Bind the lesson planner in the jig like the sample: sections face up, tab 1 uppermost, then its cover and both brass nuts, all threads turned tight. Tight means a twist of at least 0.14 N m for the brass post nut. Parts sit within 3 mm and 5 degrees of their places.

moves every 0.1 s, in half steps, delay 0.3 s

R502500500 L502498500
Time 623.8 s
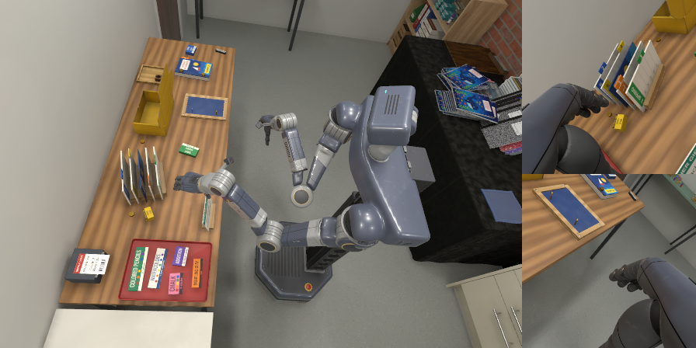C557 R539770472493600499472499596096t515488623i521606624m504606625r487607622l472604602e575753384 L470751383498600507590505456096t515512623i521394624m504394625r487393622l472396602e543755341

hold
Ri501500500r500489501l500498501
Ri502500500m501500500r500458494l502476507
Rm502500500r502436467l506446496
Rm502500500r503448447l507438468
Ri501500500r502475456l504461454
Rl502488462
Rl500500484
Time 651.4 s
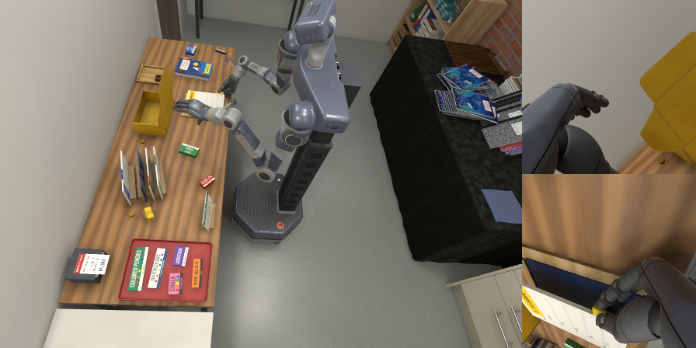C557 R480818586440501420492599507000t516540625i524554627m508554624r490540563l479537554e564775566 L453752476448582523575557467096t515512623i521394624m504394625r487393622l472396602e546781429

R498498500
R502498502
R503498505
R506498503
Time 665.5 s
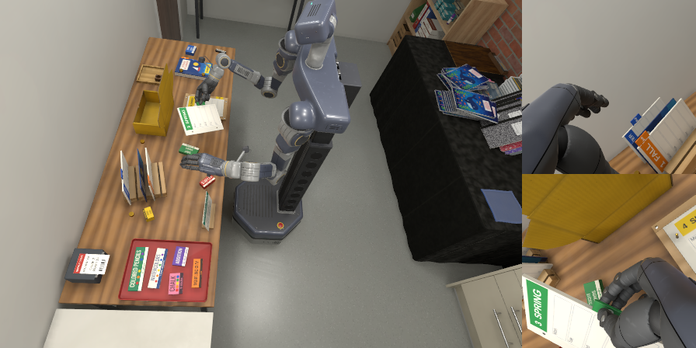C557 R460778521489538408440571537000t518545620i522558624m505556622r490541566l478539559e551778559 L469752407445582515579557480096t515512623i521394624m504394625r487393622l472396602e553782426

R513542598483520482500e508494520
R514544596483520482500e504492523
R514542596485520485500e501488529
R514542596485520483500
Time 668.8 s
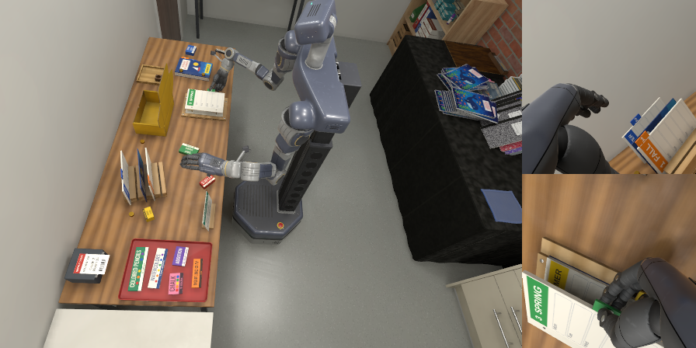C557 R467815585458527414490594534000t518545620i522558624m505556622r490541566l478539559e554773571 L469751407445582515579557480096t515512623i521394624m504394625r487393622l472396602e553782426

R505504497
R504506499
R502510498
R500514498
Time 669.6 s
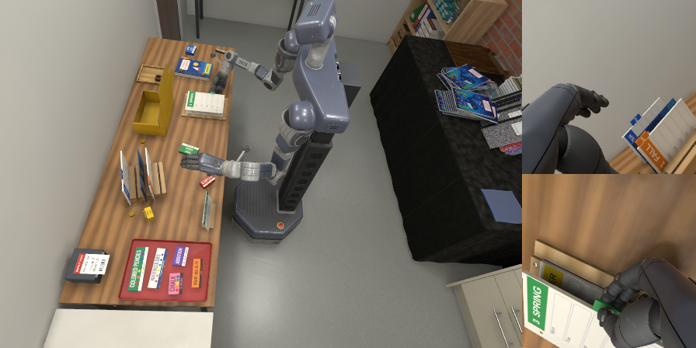C557 R467819585457527414490594534000t519545620i522558624m505556622r490541566l478539559e553773570 L469751407445582515579557480096t515512623i521394624m504394625r487393622l472396602e553782426

hold
hold
R501478496
R501462496
R503472494
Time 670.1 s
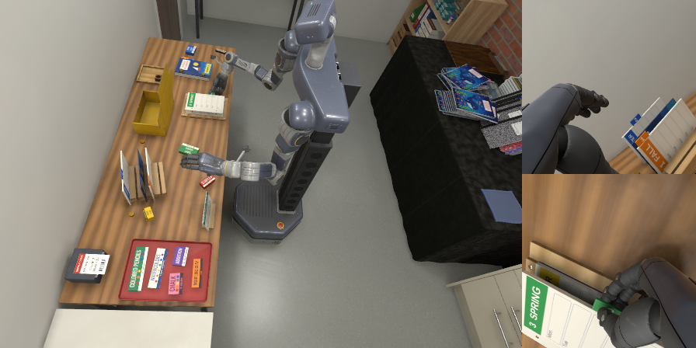C557 R467821584457526413490594534000t519545619i522559624m505556622r490541566l478539559e553773570 L469751407445582515579557480096t515512623i521394624m504394625r487393622l472396602e553782426

R501488494
hold
R499498496
R498498498
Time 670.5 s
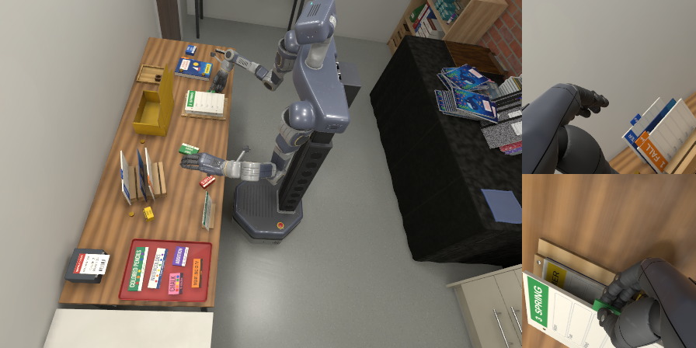C557 R467817584457527414490594534000t519545619i522559624m505556622r490541566l478539559e554773570 L469751407445582515579557480096t515512623i521394624m504394625r487393622l472396602e553782426

R500498500
hold
R502498500
R506498501
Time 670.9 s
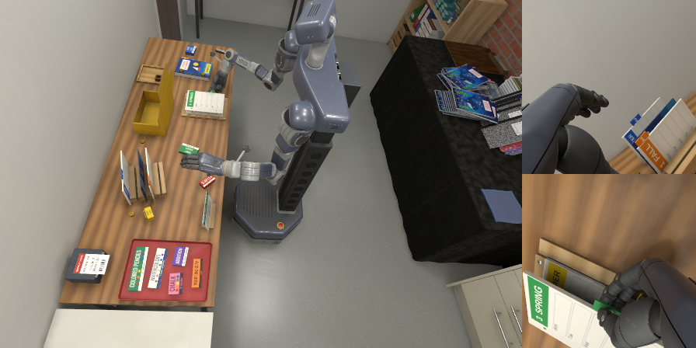C557 R466817584458527414490594534000t519545619i522558624m505556622r490541566l478539559e554773570 L469751407445582515579557480096t515512623i521394624m504394625r487393622l472396602e553782426

hold
R506496499
R505496497
R503498494
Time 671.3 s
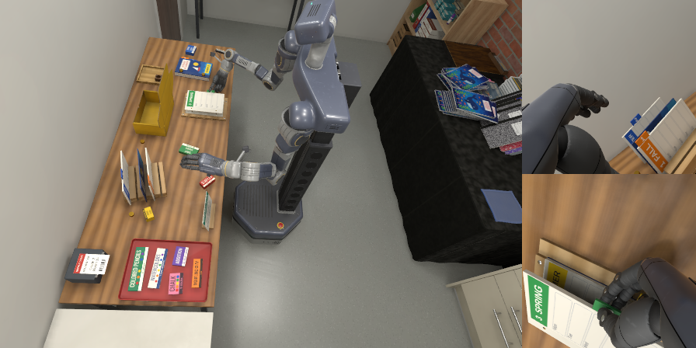C557 R467817584458527413490594534000t519545619i522559624m505556622r490541566l478539559e553773570 L469751407445582515579557480096t515512623i521394624m504394625r487393622l472396602e553782426

hold
R501498496
R498498498
R500500498
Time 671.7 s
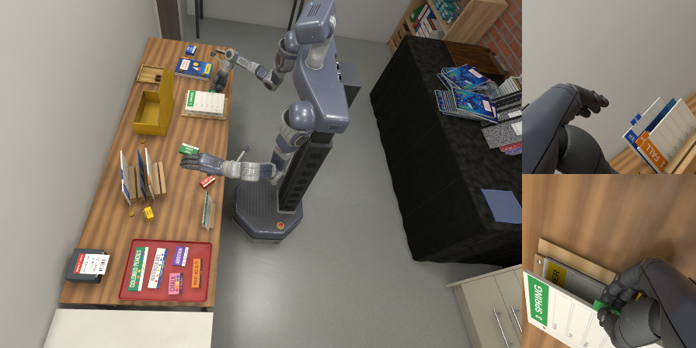C557 R467816584457527414490594534000t519545619i522559624m505556622r490541566l478539559e554773570 L469751407445582515579557480096t515512623i521394624m504394625r487393622l472396602e553782426

R500504498
R502512498
R502516498
R503516496
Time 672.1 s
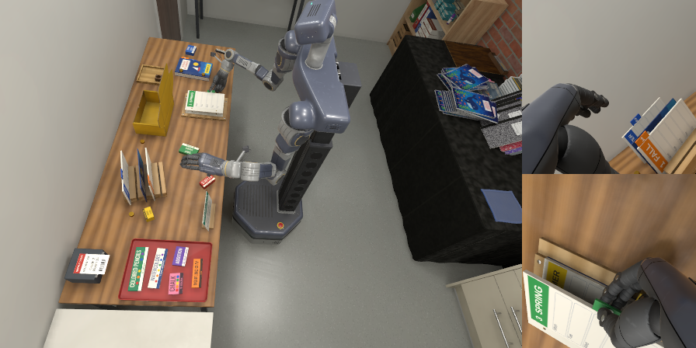C557 R467817584458527414490594534000t519545619i522559624m505556622r490541566l478539559e554773570 L469751407445582515579557480096t515512623i521394624m504394625r487393622l472396602e553782426

R501516496
R501510496
hold
hold
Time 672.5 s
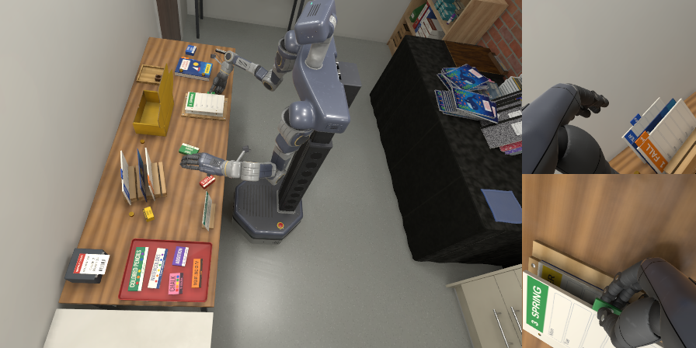C557 R467820584457527414490594534000t519545619i522559624m505556622r490541566l478539559e553773570 L469751407445582515579557480096t515512623i521394624m504394625r487393622l472396602e553782426

R503478496
R503462496
R503470494e507498503
R501488494
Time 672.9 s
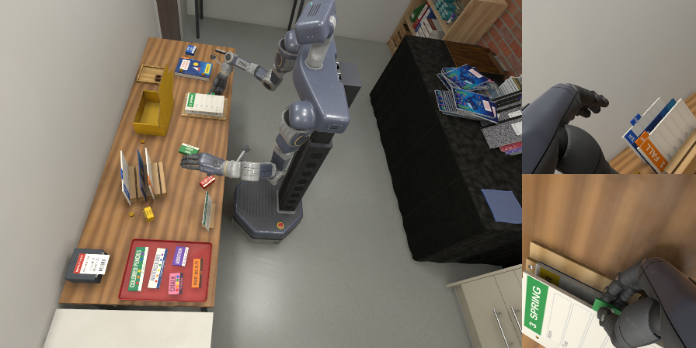C557 R467821584457527413490594534000t519546619i522559624m505556622r490541566l478539559e553773570 L469751407445582515579557480096t515512623i521394624m504394625r487393622l472396602e553782426

R499496494
R497498495
R496498497
R498498500
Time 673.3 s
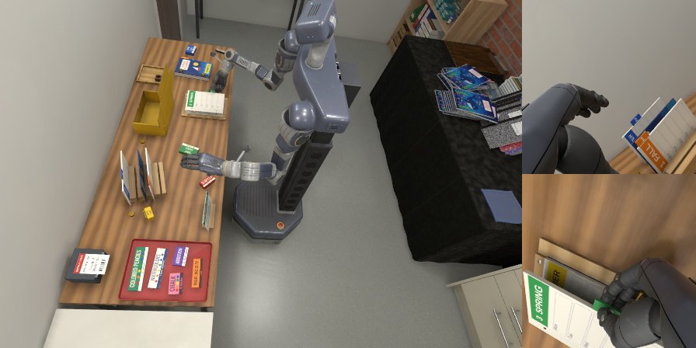C557 R467816584457527414490593534000t519545619i522559624m505556622r490541566l478539559e554773570 L469751407445582515579557480096t515512623i521394624m504394625r487393622l472396602e553782426

R502498502
R504498503
R506496503
R508496502
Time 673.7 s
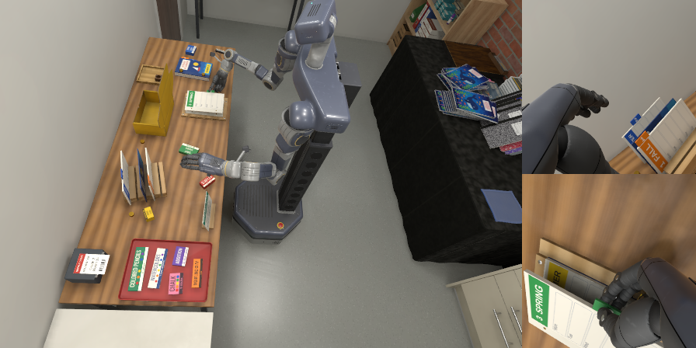C557 R466817584458527413490594534000t519545619i522559624m505556622r490541566l478539559e553772571 L469751407445582515579557480096t515512623i521394624m504394625r487393622l472396602e553782426

R509498498
R507498495
R505498495
R503498493
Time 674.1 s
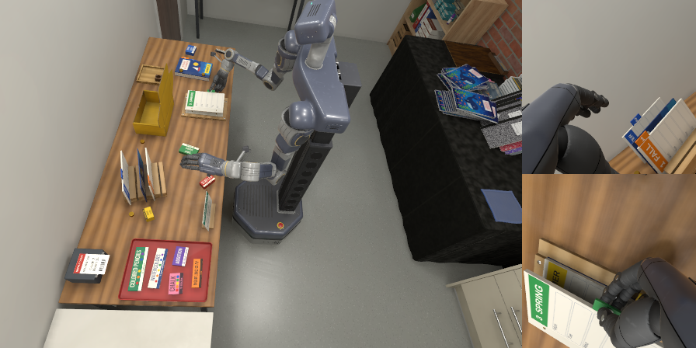C557 R467816585458527414490594534000t519545619i522559624m505556622r490541566l478539559e554772571 L469751407445582515579557480096t515512623i521394624m504394625r487393622l472396602e553782426

R499498494
R497498495
R498500498
R500504498
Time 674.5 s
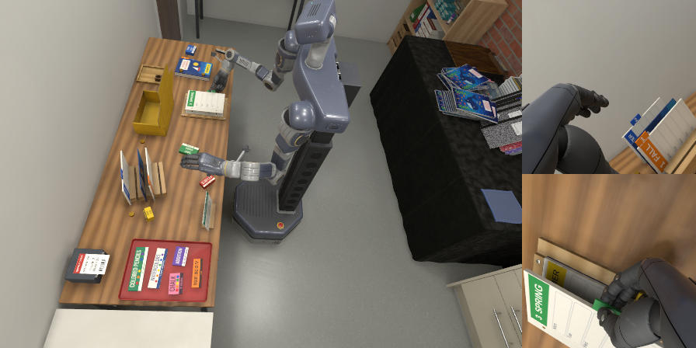C557 R467816584457527414490593534000t519545619i522559624m505556622r490541566l478539559e554773570 L469751407445582515579557480096t515512623i521394624m504394625r487393622l472396602e553782426

R500510498
R502516498
R502518498
R501516496
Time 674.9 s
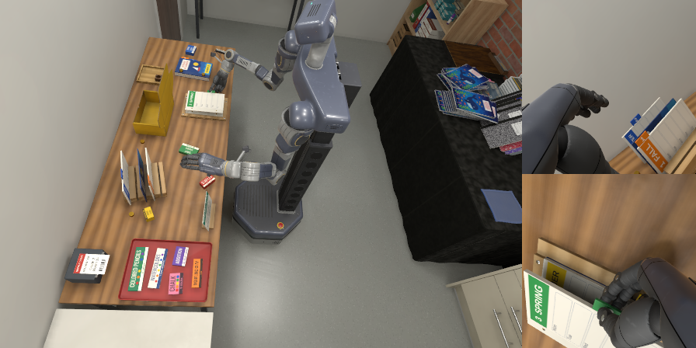C557 R467817584458527414490594534000t519545619i522559624m505556622r490541566l478539559e554773570 L469751407445582515579557480096t515512623i521394624m504394625r487393622l472396602e553782426

R501508496
R503502496
hold
hold
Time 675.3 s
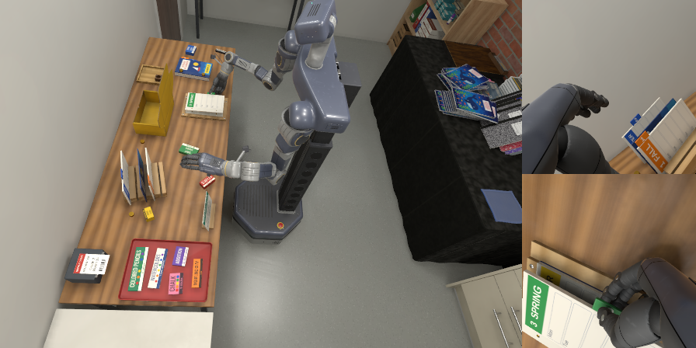C557 R467821584458527413490594534000t519546619i522559624m505556622r490541566l478539559e553773570 L469751407445582515579557480096t515512623i521394624m504394625r487393622l472396602e553782426

R503496496503500505500
R505496497509502508500
R504496499509502506500
R502494498507500503500
R501494496508500502500
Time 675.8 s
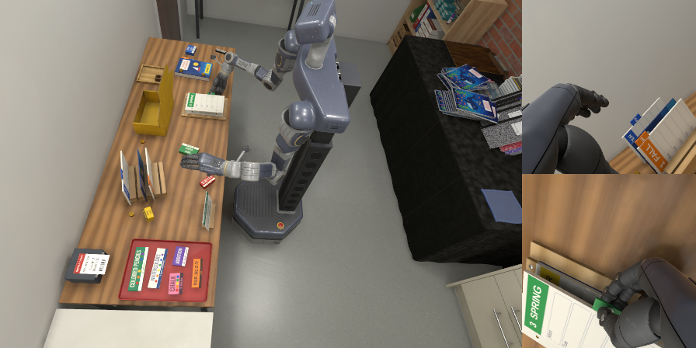C557 R467821584457527414489593534000t519546619i522559624m505555622r490541566l478539559e553773570 L469751407445582515579557480096t515512623i521394624m504394625r487393622l472396602e553782426

R501496496510500500500
R503498496510500500500
R503498496510500500500
R501500494508500500500
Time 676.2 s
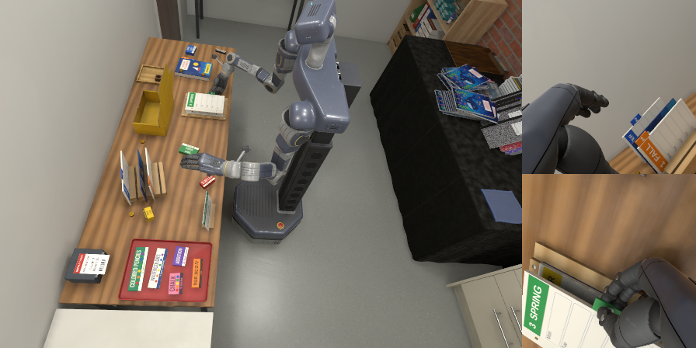C557 R467821584456531416486590541000t519546619i522559624m505555622r490541566l478539559e556775567 L469751407445582515579557480096t515512623i521394624m504394625r487393622l472396602e553782426

R501502494508500500500
hold
hold
hold
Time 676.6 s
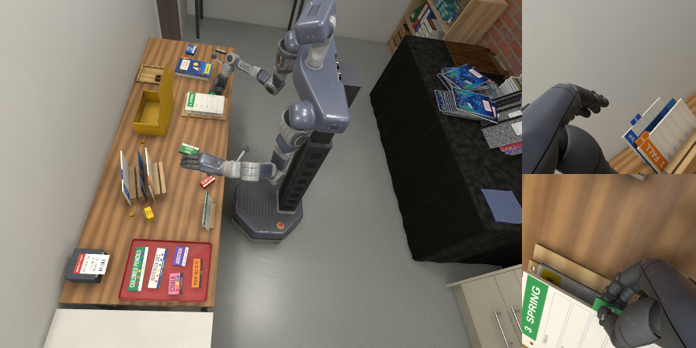C557 R467821584456537419487587547000t520546619i522560624m505555622r490541566l478539559e557776565 L469751407445582515579557480096t515512623i521394624m504394625r487393622l472396602e553782426

Rt500511494i499492497m500496498
R503500496502500500500t500499500i500499500m500499500
R503504494510500500500t500498500i500501500m500501500
R502508492516502501500i500501500m500502500
R502508492520502502500
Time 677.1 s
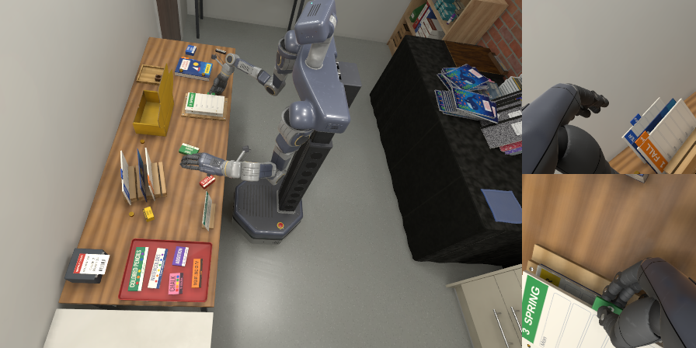C557 R467822584456539419487586549000t520546619i522560624m505556622r490541566l478539559e557776564 L469751407445582515579557480096t515512623i521394624m504394625r487393622l472396602e553782426

R499508496520500500500t499498501e511506486
R493504505512500500500t499496501i500499499e501498506
R485502513t499496501
R480502519t499497501i500499500m500502501
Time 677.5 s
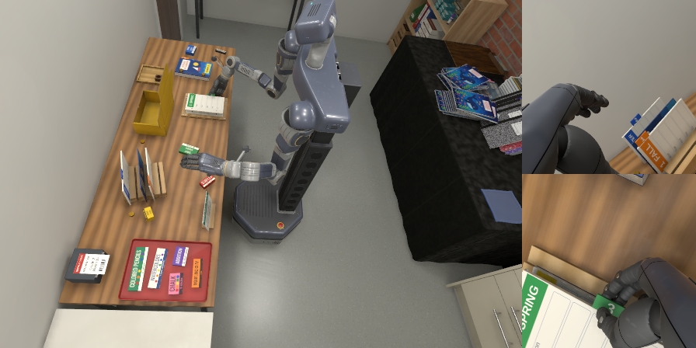C557 R467824583455549425487579560001t520544619i522563625m505558622r490541566l478539559e559778560 L469751407445582515579557480096t515512623i521394624m504394625r487393622l472396602e553782426

R480500519t497492504i501504501m502508504
R482492517t496495503i501502500m501505503r500500499l500500499
R487478514t497502501i500499500m501501501r500500497l501500497
R494448509t498495502i501499501m500501501r500500501l501500500
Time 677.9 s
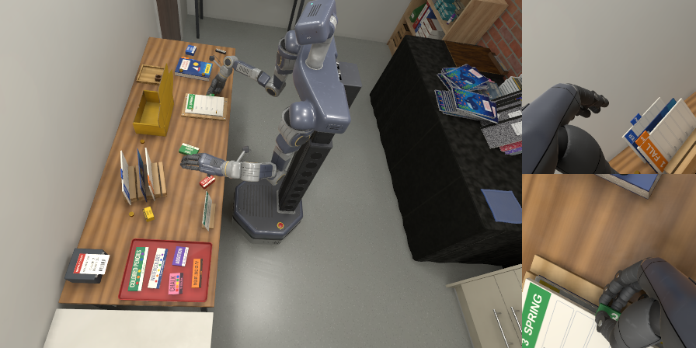C557 R464824586455551427487577562004t519540620i522562624m505556621r490541566l478539559e558776563 L469752407445582515579557480096t515512623i521394624m504394625r487393622l472396602e553782426

R497424506502500500500r500500501
R484408507506496503500m500502501l500500502
R466404508509492506500e477472544
R442412505513486507500
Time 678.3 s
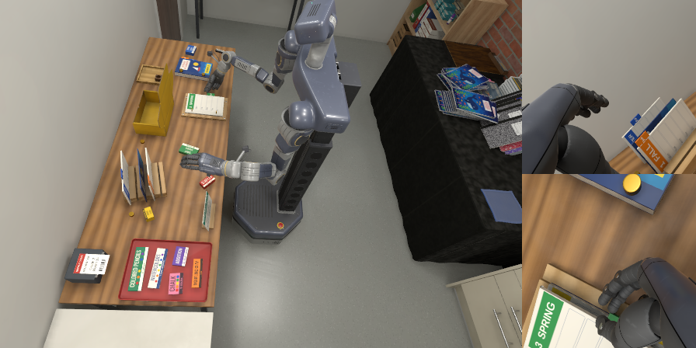C557 R461817589455551427487577562013t515535623i524563625m506562625r490540565l479539558e555774567 L469751407445582515579557480096t515512623i521394624m504394625r487393622l472396602e553782426

R424422504517480509500
R416426502518478512500
R416428502520480512500
R416428500520480514500
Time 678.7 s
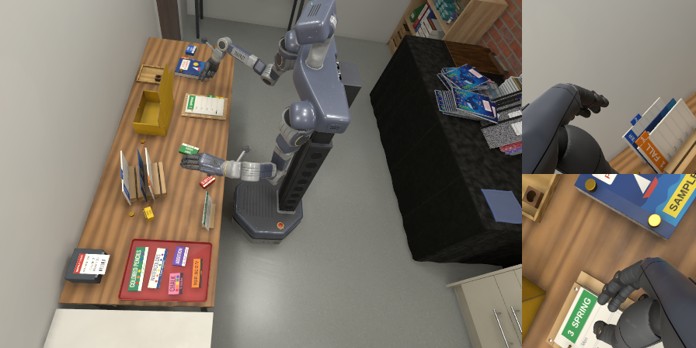C557 R451798590459556428479571567018t515531624i524564626m506564626r490541566l479539560e550769575 L469751407445582515579557480096t515512623i521394624m504394625r487393622l472396602e553782426

R416428500520480514500e433440528
R417426498522480514500
R420426493524478515500
R422426483526474515500
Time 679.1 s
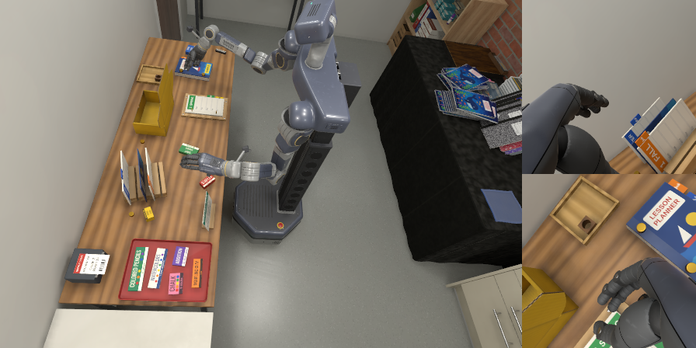C557 R432782591465562430462558572018t515531624i524564626m506564626r490541566l479539560e536758583 L469751407445582515579557480096t515512623i521394624m504394625r487393622l472396602e553782426

R425426475527472518500
R432426462529470518500
R442428450533466521500
R453434440535464521500e469464490
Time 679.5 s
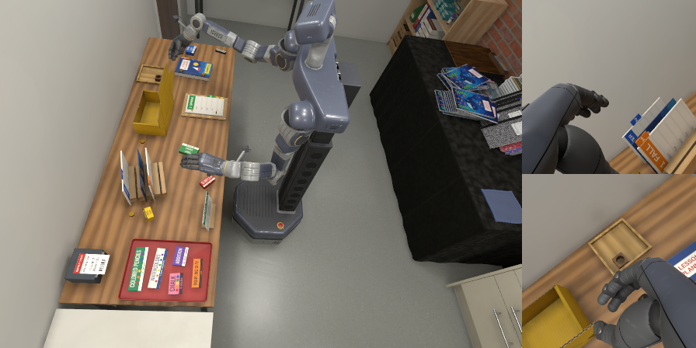C557 R414767589470571436443540571018t515531624i524564626m506564626r490541566l479539560e521744586 L469751407445582515579557480096t515512623i521394624m504394625r487393622l472396602e553783426

R464442434535466521500
R473450438531470520500
R480460445525474517500
R487470461516482511500
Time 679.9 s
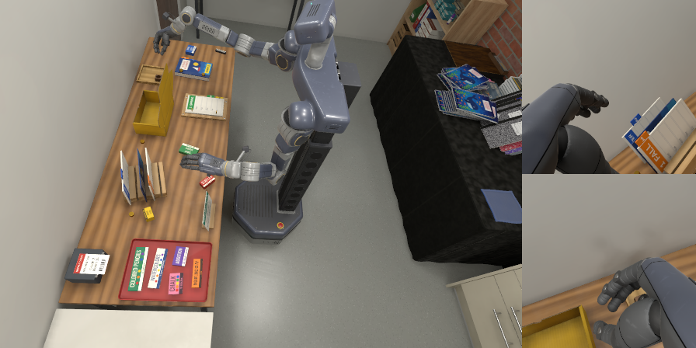C557 R402752578474582448421514560018t515531624i524564626m506564626r490541566l479539560e511735584 L469751407445582515579557480096t515512623i521394624m504394625r487393622l472396602e553782426

R493480474511488506500
R498490487506494503500
hold
hold
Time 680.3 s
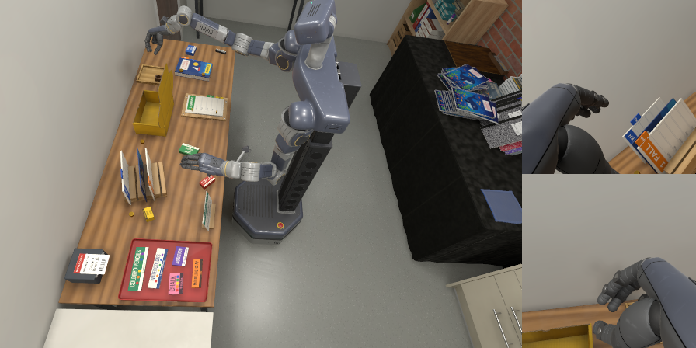C557 R398745568474587458412496547018t515531624i524564626m506564626r490541566l479539560e508732581 L469752407445582515579557480096t515512623i521394624m504394625r487393622l472396602e553782427

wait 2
B500500503
B500501511
B501503523
B502504536
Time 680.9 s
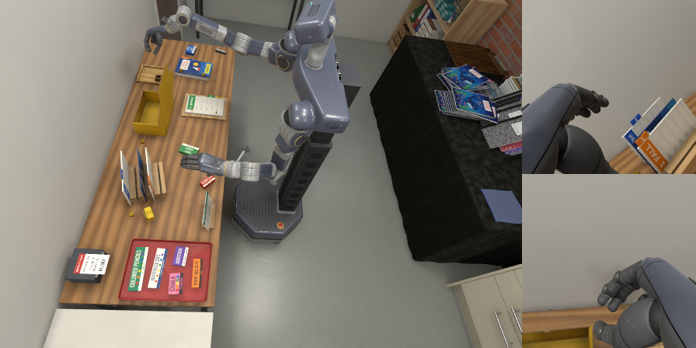C557 R397744567473587459411494545018t515531624i524564626m506564626r490541566l479539560e508732581 L469751407445582515579557480096t515512623i521394624m504394625r487393622l472396602e553782427

B502506547
B502507556
B502508564
B502508570
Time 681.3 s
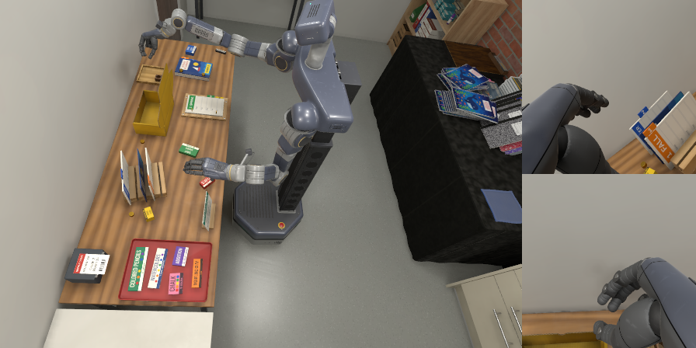C557 R392744555476587457408494539018t515531624i524564626m506564626r490541566l479539560e501732575 L474751400444582511580557485096t515512623i521394624m504394625r487393622l472396602e556782424

B502508574
B503509576
B503509576
B503509574
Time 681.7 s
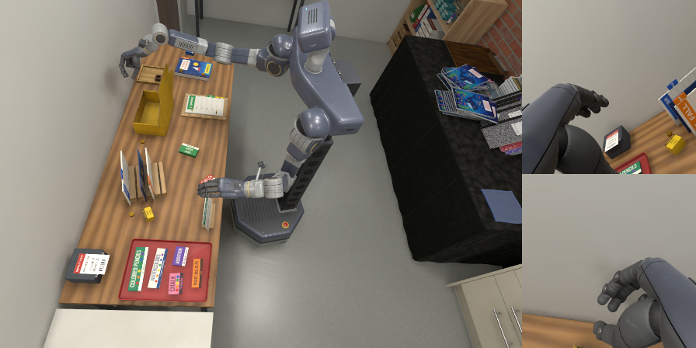C557 R380745514485587453402494521018t515531624i524564626m506564626r490541566l479539560e484732555 L490751377443582500582557500096t515512623i521394624m504394625r487393622l472396602e566782417

B502508570
B502507564
L504498503498500500500 B502506556
B502506546
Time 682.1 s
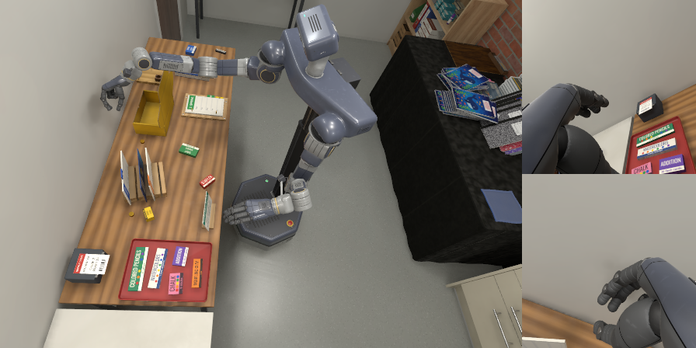C557 R377745463496587451400494498018t515531624i524564626m506564626r490541566l479539560e468732527 L515752355444582487580557519096t515512623i521394624m504394625r487393622l472396602e580782412

B501505535
B501503524
B500501512
hold
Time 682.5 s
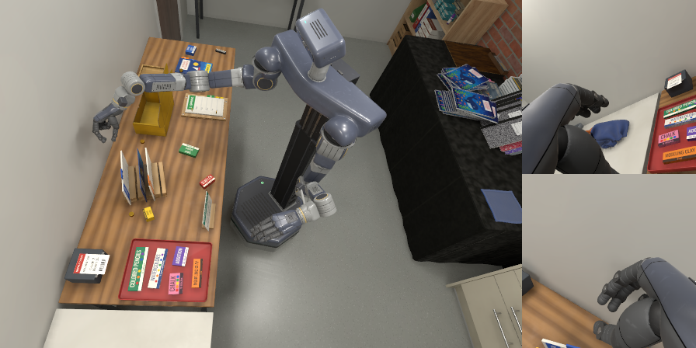C557 R382744426504587451402494481018t515531624i524564626m506564626r490541566l479539560e461732504 L538751343447582477575557532096t515512623i521394624m504394625r487393622l472396602e591782410

hold
L502498502
hold
hold
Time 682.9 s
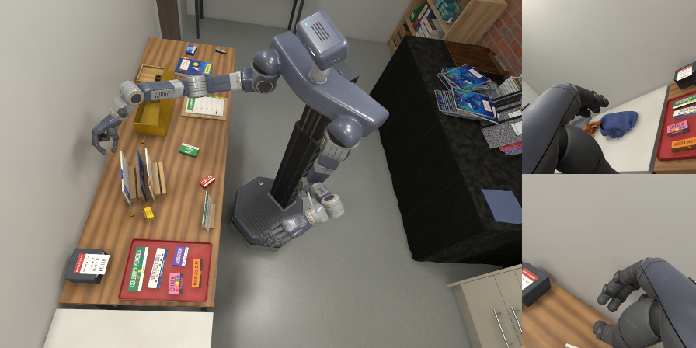C557 R385744416507587452403494477018t515531624i524564626m506564626r490541566l479539560e460732498 L544752341448582475574557536096t515512623i521394624m504394625r487393622l472396602e595782410

hold
hold
hold
R504518503
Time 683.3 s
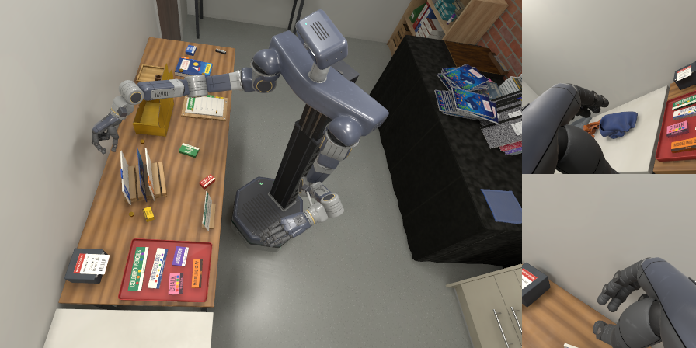C557 R385744416507587452403494477018t515531624i524564626m506564626r490541566l479539560e460732498 L543751341449582475574557536096t515512623i521394624m504394625r487393622l472396602e594782410

R504540503
R501562504
R501578504
R501588506
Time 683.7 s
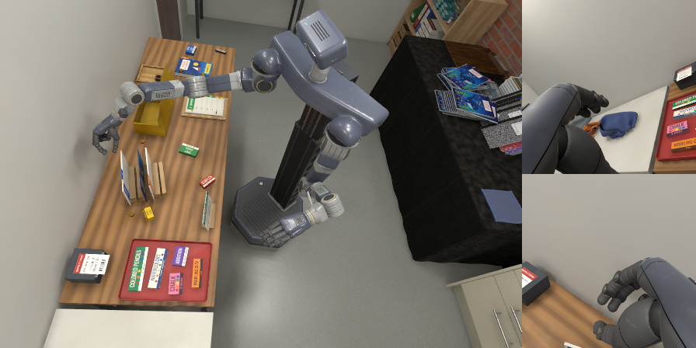C557 R385747416507587452403494477018t515531624i524564626m506564626r490541566l479539560e460733498 L543751341449582475574557536096t515512623i521394624m504394625r487393622l472396602e594782410

R503590507e520538502
R503586505e518532501
R503576505e515528497
R504558503e511520494
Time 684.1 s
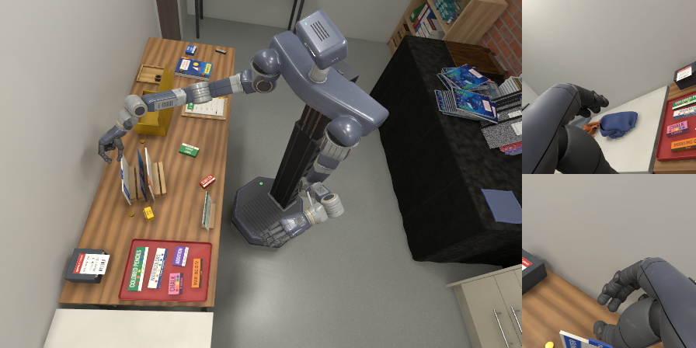C557 R384765417507587452403494477018t515531624i524564626m506564626r490541566l479539560e464741499 L543751341449582475574557536096t515512623i521394624m504394625r487393622l472396602e594782410

R502538502
R502518502
hold
hold
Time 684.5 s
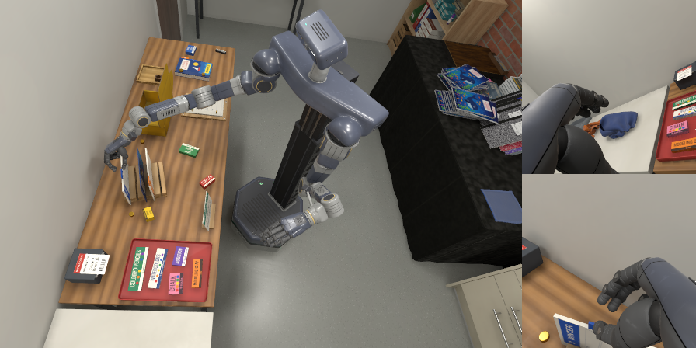C557 R384780418507587452403494477018t515531624i524564626m506564626r490541566l479539560e467748499 L543751341449582475574557536096t515512623i521394624m504394625r487393622l472396602e594782410

R504498501500502500500
hold
R502508500
R500526500500500502500
R500538500
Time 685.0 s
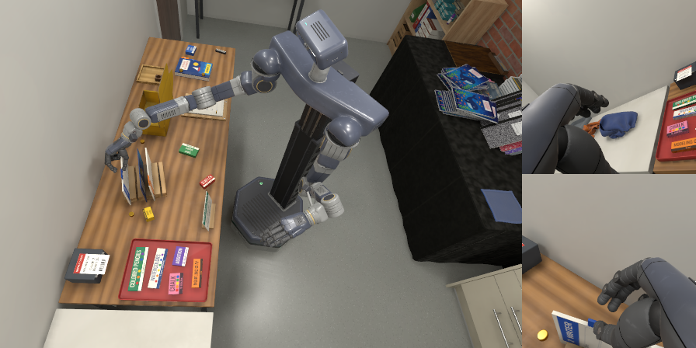C557 R384782418506587451403494477018t515531624i524564626m506564626r490541566l479539560e468748499 L543751341449582475574557536096t515512623i521394624m504394625r487393622l472396602e594782410

R502536500
R502528500
R504524501
R504518503
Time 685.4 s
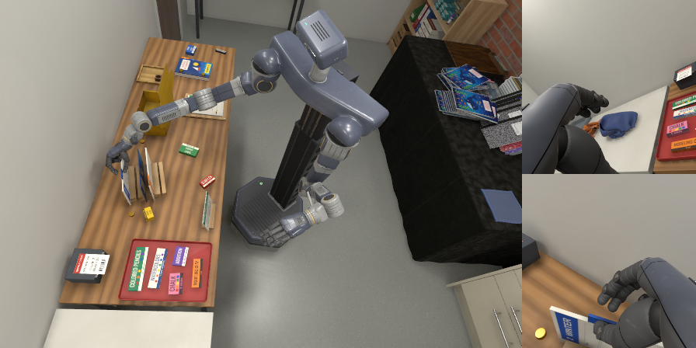C557 R384787418506587451403494477018t515531624i524564626m506564626r490541566l479539560e469750498 L543751341449582475574557536096t515512623i521394624m504394625r487393622l472396602e594782410

hold
hold
hold
hold
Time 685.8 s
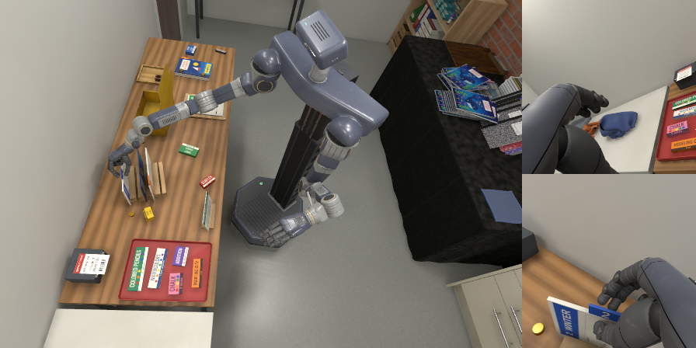C557 R384793418506587451403494477018t515531624i524564626m506564626r490541566l479539560e470752497 L543751341449582475574557536096t515512623i521394624m504394625r487393622l472396602e594782410

Rt501508500i497495500m498493500
Rt504523492i497489496m498489495
Rt505527489i498489496m499489495
Rt505526487i499489496m500489495
Rt504525485i500489495m501489494
Rt504525485
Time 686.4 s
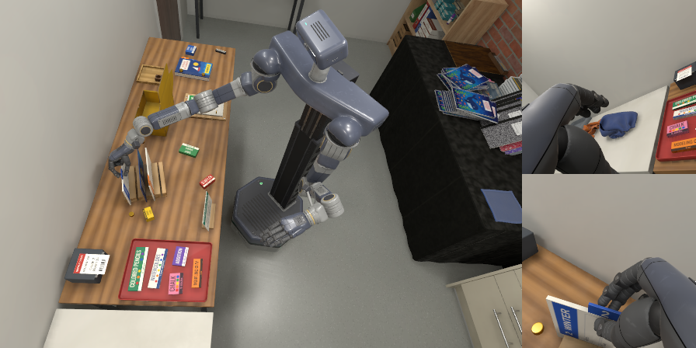C557 R384793418506587451403494477005t516538624i522559625m504558625r490541566l479539560e470752497 L543751341449582475574557536096t515512623i521394624m504394625r487393622l472396602e594782410

hold
hold
Rt503524486
hold
hold
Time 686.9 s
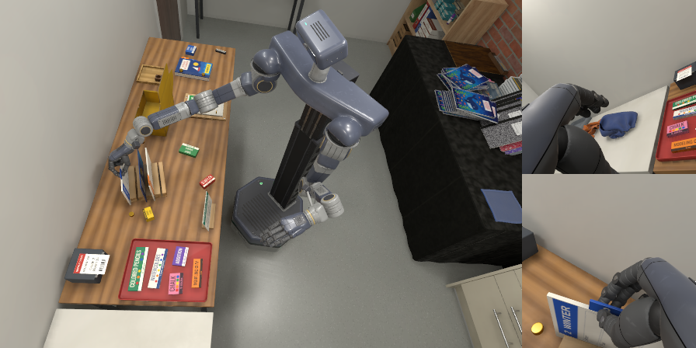C557 R384793418505587451403493477000t518544621i524557623m505559624r490541566l479539560e470752497 L543751341449582475574557536096t515512623i521394624m504394625r487393622l472396602e594782410

R502478500
R502456500
R502442500
R504436501e486478509
R504420501e482470511
R502404502e478464506
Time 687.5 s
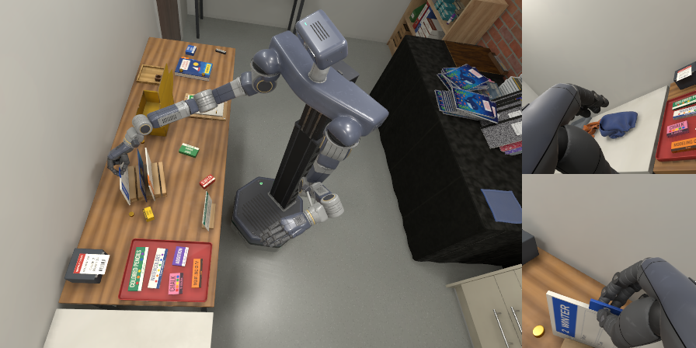C557 R384789418505587451403493477000t518544621i524557623m505559624r490541566l479539560e469751497 L543751341449582475574557536096t515512623i521394624m504394625r487393622l472396602e594782410

R502394502e477458504
R502388500e476452499
R502386500e474448497
R502388498e475444493
